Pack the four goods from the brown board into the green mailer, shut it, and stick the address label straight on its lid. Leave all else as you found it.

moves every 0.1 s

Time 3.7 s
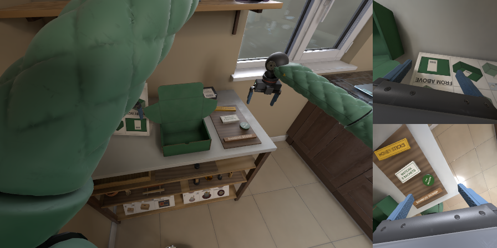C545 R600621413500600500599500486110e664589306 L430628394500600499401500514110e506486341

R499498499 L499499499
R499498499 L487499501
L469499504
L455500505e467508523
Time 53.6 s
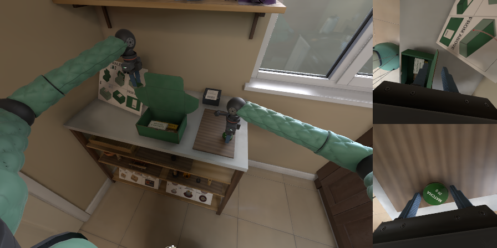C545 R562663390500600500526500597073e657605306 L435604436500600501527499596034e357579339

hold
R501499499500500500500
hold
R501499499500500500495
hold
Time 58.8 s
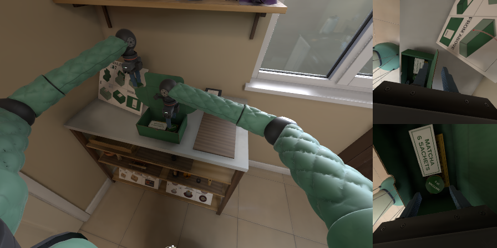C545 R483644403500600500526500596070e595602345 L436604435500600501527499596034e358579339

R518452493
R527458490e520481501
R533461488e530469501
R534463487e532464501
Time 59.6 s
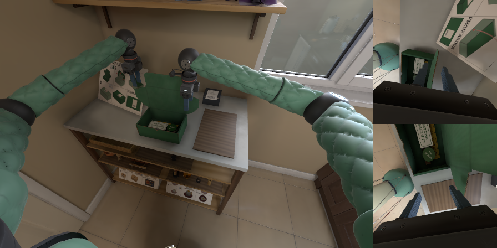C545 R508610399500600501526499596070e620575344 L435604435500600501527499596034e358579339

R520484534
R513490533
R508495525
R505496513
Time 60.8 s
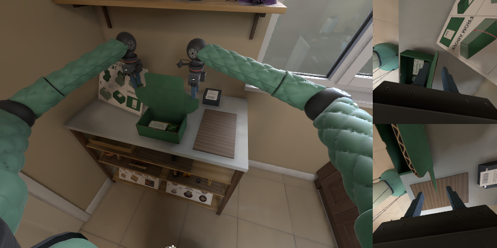C545 R514609414500600500526500596045e619572345 L435608436500600500527500596034e357580339

R500518498 L500518500
R501516498 L500517500
R501515498 L501517499
R501511499 L501511499
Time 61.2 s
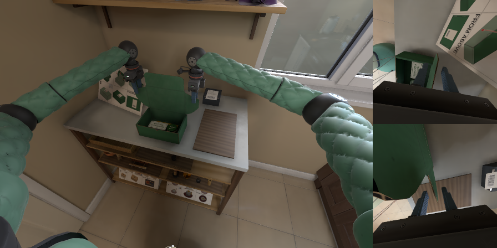C545 R514617414500600500526500596034e619577344 L435617436500600500527500596034e357584337

R501504499 L501503499
L501499498
hold
hold
hold
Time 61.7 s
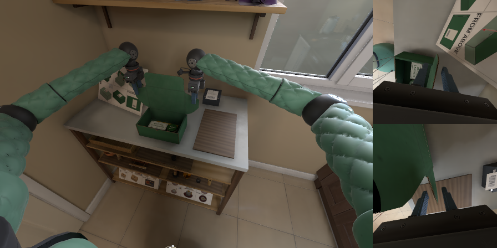C545 R514617414500600500526500596034e619578344 L435617436500600501527499596034e357584337

R501499499500500500466 L501498499500500500466
hold
hold
hold
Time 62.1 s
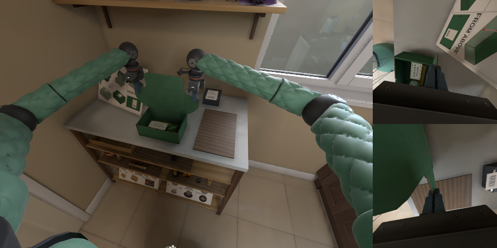C545 R514618414500600500526500596002e619578344 L435617436500600500527500596003e357584337

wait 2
R500498498500501500500 L501498498500499500500
R500498496500505500500e495501502 L500498496500495500500
R499498494500510500500e495501502 L500498494500490500500
R498498492500515500500 L500498492500485500500
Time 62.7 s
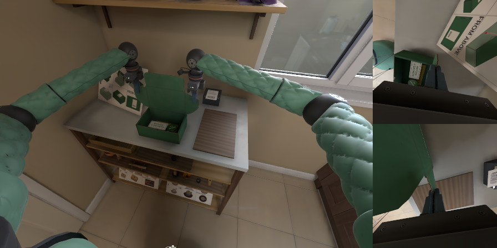C545 R514617413500600500534500594002e619577344 L434617435500600501520499598002e357585336

R497498490500519500500 L500498490500481500500
R495498489500522500500 L500498488500478500500
R494498490500524500500 L501498488500476500500
R493498490500526500500 L503498488500474500500
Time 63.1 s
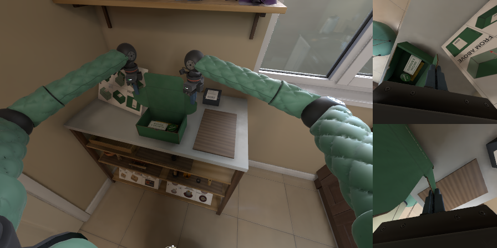C545 R512617409500600500562499578002e619580344 L434617431500600501487499599002e355586334

R493499491500525500500 L504499487499475500500
R492499491500525501500e489507503 L505499487499475500500
R491498492500525501500e489506503 L506498488500475500500
R490498493500526500500 L507498489500474500500
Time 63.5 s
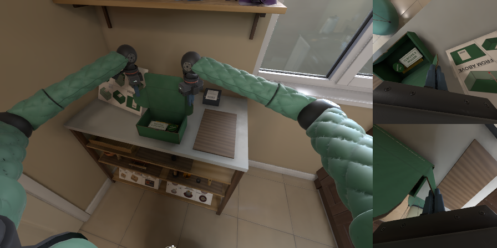C545 R508618406500600500587500549002e617583344 L436617426500600501451499587002e354589332

R490498494500525500500 L508498489500475500500e506505504
R490498496500524501500e487502505 L509498490500476500500
R489498497500525501500e490489507 L510498491500475500500
R489498497501525500500e489489507 L511499491500475499500
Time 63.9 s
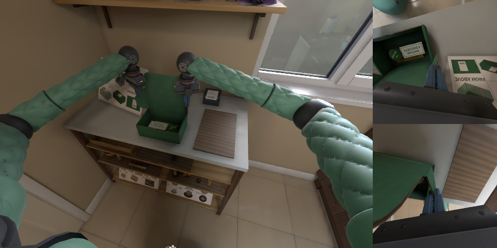C545 R503617405500600500599500513002e614582346 L439617422500600501422499562002e354590332

R489499496502525500500e487500505 L511499490502475499500
R489501495504523500500 L509501489504477498500
R489501494507520500500 L508502489506480497500
R490503492509516499500 L506504488509484496500
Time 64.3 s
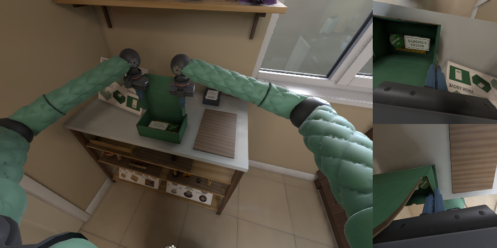C545 R498618403502600506598500478002e611582347 L443618418502600507405499532002e353593329

R492506490512513498500 L504506486511487495500
R494507487514507498500 L501508486513493495500
R495509486515503497500 L499509486515496495500
R497510487516501496500 L498511486516499495500
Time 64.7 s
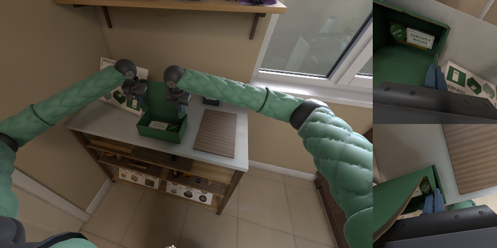C545 R495622399507596527594502466002e611584346 L443622413507596527402502519002e345596319

R497512487517500495500e498500501 L497513487517500495500
R498513488517500495500 L497514488517500495500
R498514489517500495500 L497515488517500495500
R498516489518500495500 L498517489517500495500
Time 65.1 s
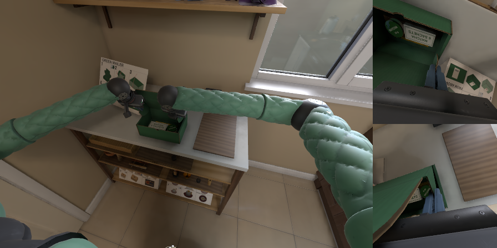C545 R494628395514585551594504467002e611584347 L442628409513585551402504519002e335596304

R498515490517500495500 L499517490517501495500
R499515491516500495500e490504502 L499516491516501495500
R499514493515500496500e491504502 L499515493514500496500
R500512495514500497500e490505502 L499514494513500496500
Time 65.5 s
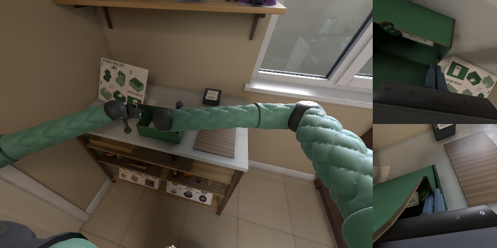C545 R493636391519569570595506468002e608586347 L441635406519568571402506521002e329597293

R500510496511500497500e490505502 L500512495510501497500
R500505497506500499500 L500507497505501498500
hold
R501498499500500500500
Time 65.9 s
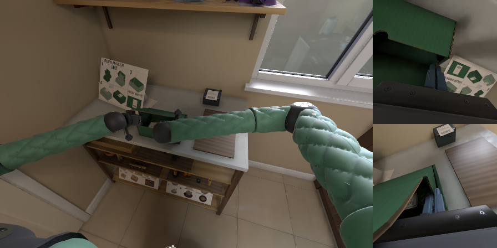C545 R493639391521560577595507469002e606587348 L441638405522559578403507522002e328598288

R501498499
L501498499500500500500
hold
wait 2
R501498499500500500514 L501499499500500500540
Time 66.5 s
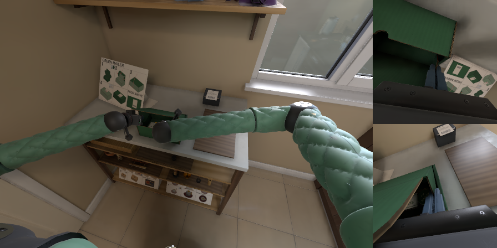C545 R493639391521560577595507469002e606587348 L441638405521560577403507522002e328598288

L501499499500500500540
L501499499500500500540
L501498499501500500540
L501498499501500500540
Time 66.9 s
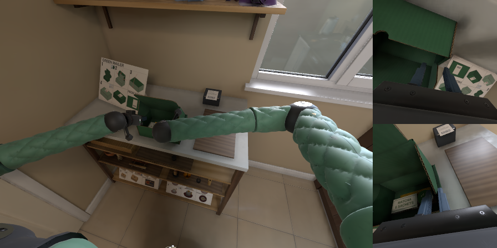C545 R493639391521560577595506469016e606587348 L441638405521559578403507521050e328599288

L501498498500500500540
L500498498500500500524
L500498499
R500498498 L501498499
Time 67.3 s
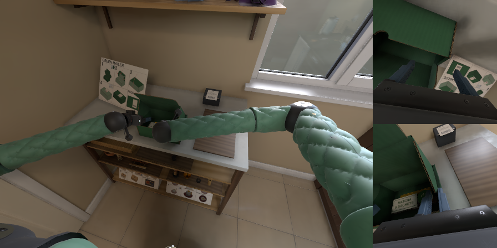C545 R493639391521560577595506469016e606587348 L441638405521559578403507521096e328598288

R499493492 L499494492499500500500
R497487484500500501500 L497488484
R498486480498498505500 L498475477497503503500
R501489480496495511500e521503492 L500464475494506507500
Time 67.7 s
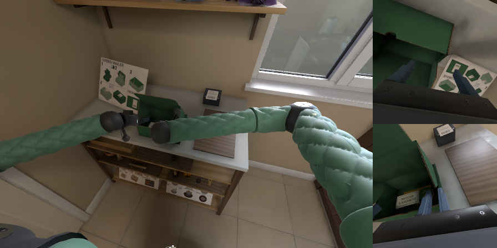C545 R492635385518562576595509470016e607588347 L440633399522561576403506523096e325593285

R505494486494491517500 L506456480491509511500
R506498491492489521500 L511453487488512514500
R508502495490489523500 L513452491486513516500
R507503496491488523500e548514469 L513452491486514516500
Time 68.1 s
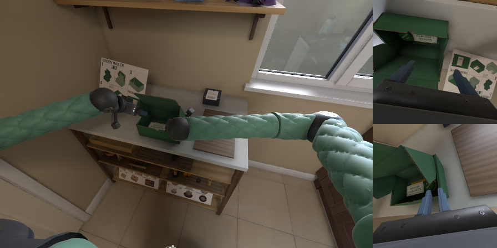C545 R494634381489571569592534481016e626593338 L443614393519577561408492538096e326585294

R507502494491488523500e547511467 L515455494486516516500
R507501493491488523500e545511465 L517458499487518516500
R507500493491488523500e541510465 L521464505488522515500
R508499494491488524500e537507466 L524471510489526514500
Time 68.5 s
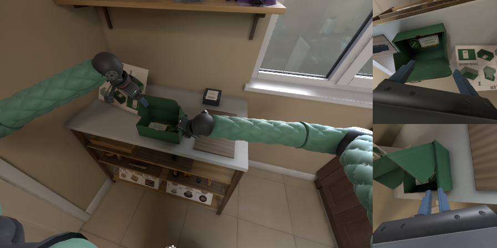C545 R496635379454570554579560489016e645597323 L450597393514590541425483564096e336584314

R509499494491488524500e534502469 L526475514490528514500
R508499493491488523500e528495476 L526479515491528513500
R506498495492489521500e522489484 L524482515492526511500
R503497496493491519500e514480495 L521487513492522510500
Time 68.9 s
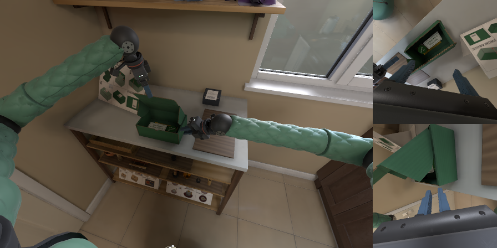C545 R499635376425556535557582491016e657596312 L460588399509597522462483591096e351582333

R501498498494492517500e508465507 L520490513493521509500e534491534
R498502508496494512500 L527496518494522507500e533480533
R492506518497497507500 L534503523494522505500e531467532
R483507517 L537510527494522504500e534464532
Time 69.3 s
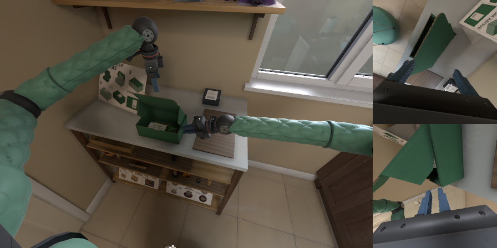C545 R497636380413543524541590489016e658584316 L471588408504599509496491599096e364573347

R479505510 L535514526495521504500e538482529
R485502503 L532513521496518503500e538496525
R494499499 L525510516497514502500
L516506509498508501500e521500512
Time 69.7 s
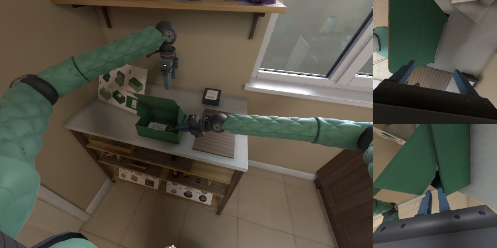C545 R491638383413543524541590488016e652585320 L484594418500600501523499597096e377567356

L509502504499504500500e514497508
R499498496 Le507498504
hold
hold
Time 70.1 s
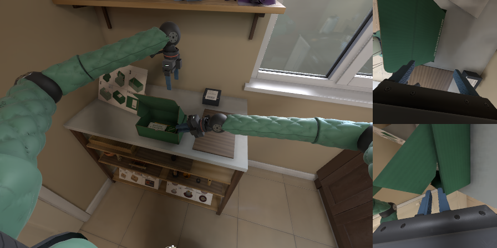C545 R491638383413543524541590489016e652586321 L486594419500600500527500596096e379565358

hold
L501499499
hold
R498500496 L501499497
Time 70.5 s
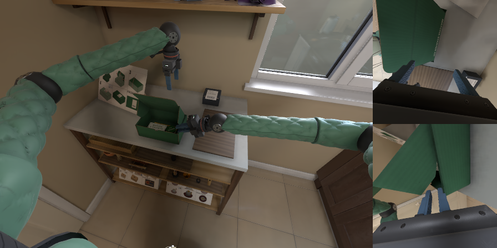C545 R491638383413543524541590488016e652586320 L486595419500600500527500596096e379565357

R498501496 L500499496
R498502496 L499499496
R499503497 L499499496
R499503497 L500500496500501500500
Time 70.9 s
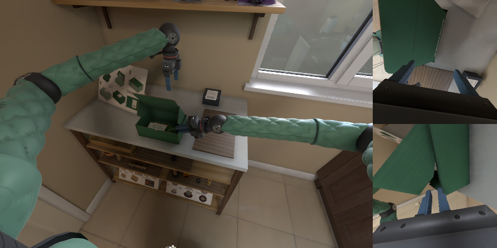C545 R491639383413542524541591489015e652587320 L486595418500600500526500596096e378566357

R499498497 L500499499500500500500
L501498500
hold
hold
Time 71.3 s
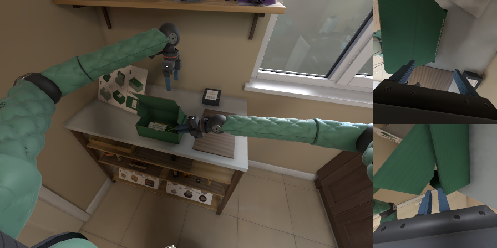C545 R491639383413543524541591489016e652587320 L486595418500600500526500596096e378566357

hold
hold
R499499498 L500499497500501500500
R499500498 L498501490
R499502497501501500500 L496504481
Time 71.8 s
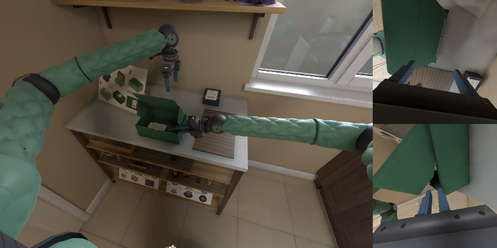C545 R491639383413542524541591489015e651587320 L485596416500600500527500596096e377566356

L494508476
R498501497 L493511475
L494514477
L495515478
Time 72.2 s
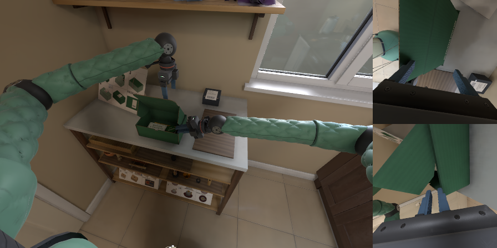C545 R491640383413542525541591489015e652588320 L482602406500600500527500596096e371569353

L495516480
L495517483
L496518487
L497521489
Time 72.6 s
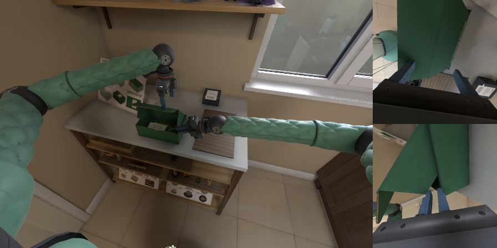C545 R491640383413542525541591489014e652589320 L480609400500600500527500596096e367573349

L497522489
L497521490e499508497
L499521495496501502500
L501523501492501503500
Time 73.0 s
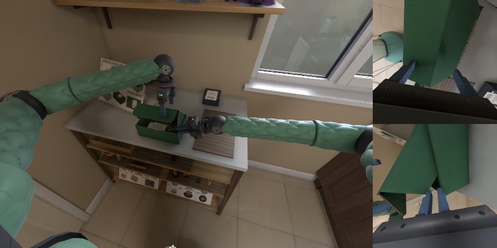C545 R491640383413543525541591489014e652589321 L480618397498600495528505596096e366576348

L502523505490500503500
R499500498500500501500 L503521507490500503500
R499500497500500503500e499506499 L503517507491500503500
R499499496501500506500e500516494 L503513507492500503500
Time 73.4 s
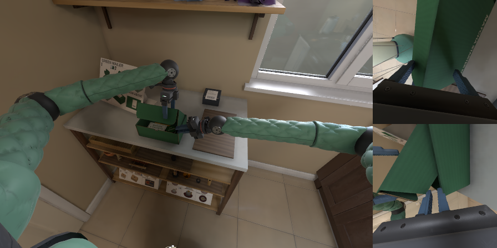C545 R491640383411539525538592490014e652589320 L481627400494598479527522594096e372580351

R500499496503500509500e500531486 L503510506493500502500e516502510
R500500497503500511500e499549477 L503507505495500501500e513497509
R501500497503501512500 L502504504e509497506
R501501497503501511500e491570463 L501502502500500500500
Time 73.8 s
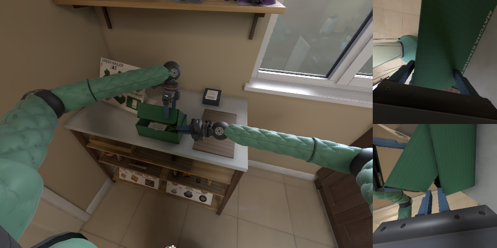C545 R492639383406523527522597494015e653606310 L481629402492596473526529592097e376579354

R501501497503500510500e486566464
R500501498502500510500 L500500500501500500500
R500501498502500511500 L500501499503500499500e500496501
R501501498502500509500 L500504498506500498500e496494499
